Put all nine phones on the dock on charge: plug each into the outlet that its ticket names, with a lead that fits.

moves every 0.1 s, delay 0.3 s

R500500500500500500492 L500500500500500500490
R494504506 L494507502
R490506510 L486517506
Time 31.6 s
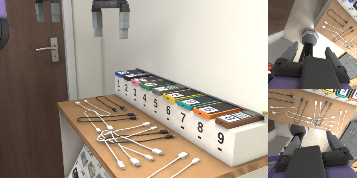C516 R483520458500600500577500436094e402444458 L414511539500600500577500436094e331448536

R490506509e492503507 L484520507
R494502506 L488514506
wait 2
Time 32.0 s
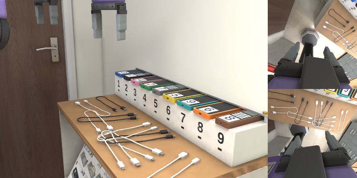C516 R481522461500600500577500436086e400445459 L411516540500600500577500436084e328447537

hold
hold
R500500500500500500460 L490512504500500500460
R499500501500500500460 L480525509500500500460
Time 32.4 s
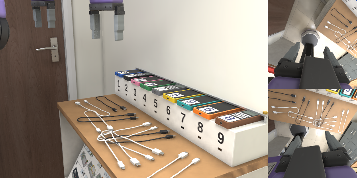C516 R481522461500600500577500436086e400445459 L410517541500600500577500436084e327447538

R499500500500500500460 L469539514500500500460
R499499500500500500469 L463547516500500500466e477503517
R500499500 L460552517e477505519
L458554517e479506519
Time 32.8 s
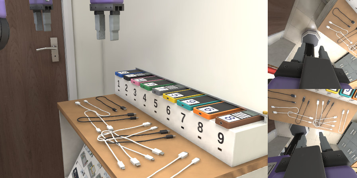C516 R481522461500600500577500436032e400445459 L405524543500600500577500436040e324447540

L459554518e482506518
L460552517e485507516
L465545514e489507514
L472536511
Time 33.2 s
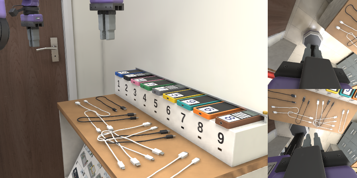C516 R481522461500600500577500436015e400445459 L391542549500600500577500436014e316449546

L483522507
hold
L497503501
hold
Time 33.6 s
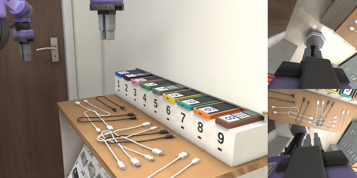C516 R481522461500600500577500436015e400445459 L381555553500600500577500436014e313451550

hold
hold
R499501500
R497506501498501502500
R494515503495501505500e508500499
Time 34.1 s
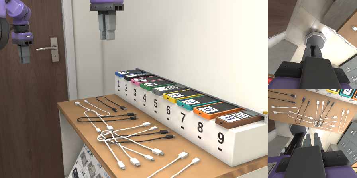C516 R481522461500600500577500436015e400445459 L380556554500600500577500436014e313451551

R489527505492502508500e515499497
R484537507488503510500e522498495
R477545509485503512500e528499495
R471550513482502512500e534500494
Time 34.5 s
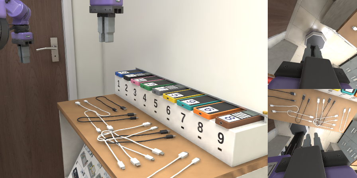C516 R479526462495600495576501435015e402445459 L380556554500600500577500436014e313451551

R466553516481500510500e539502493 L500500500
R463552520481497507500e542504491
R460549525484495503500e544507490
R459544532488493499500e545509488
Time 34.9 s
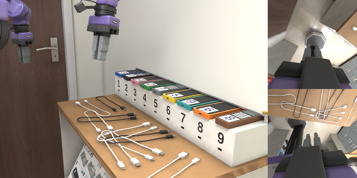C516 R470542466482595476574497433015e413445458 L380556554500600500577500436014e313451551

R458537539494493495500e545511486
R458529546501493492500e545513484
R458520552508494491500e542514482
R459510556515496491500e539515481
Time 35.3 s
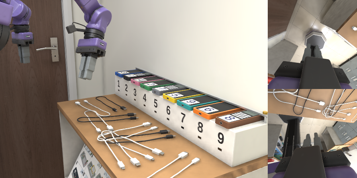C516 R456558475483590459579487440015e428448455 L380556554500600500577500436014e313451550

R461501557519499491500e536516480
R465492555522501493500e532516480
R469486551522503495500e527515482
R474483544521504497500e522513484
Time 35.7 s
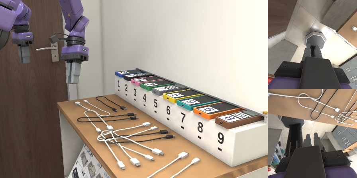C516 R442563493496595469581486443015e441453450 L380556554500600500577500436014e313451550

R480484535518504498500e517511487
R486487525513503499500e512508490
R492492514508502500500e508505494
hold
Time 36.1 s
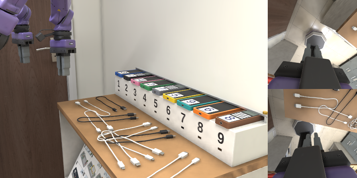C516 R432558510500600495578497438015e449457445 L380556554500600500577500436014e313451551

hold
hold
R500500500
B500500497
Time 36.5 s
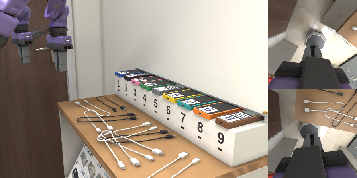C516 R431556512500600500577500437015e451458443 L380556554500600500577500436014e313451551

B500500491
B500500484
B500500477
L501500499 B500500470
B500500463
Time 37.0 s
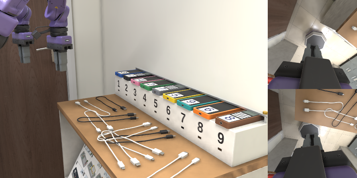C516 R431556511500600500576500435015e450458441 L382556553500600500576500435014e315451551

R500500499 B500500457
B500500452
B500500446
B500500441
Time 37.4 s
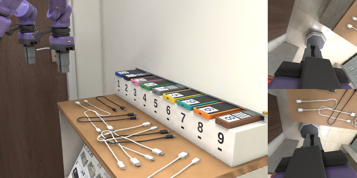C516 R436557503500600500570500428015e448458430 L391556549500600500569500428014e325451554

R500499499 L501499499 B500500436
B500500431
B500500427
R500500499 B500500424
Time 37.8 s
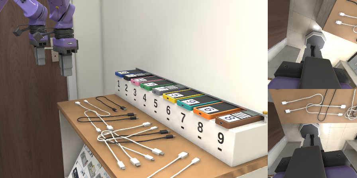C516 R442557487500600500557500418015e441458412 L405556540500600500557500418014e342451556

B500500421
B500500419
R500500500500501500500 B500500417
B500500416
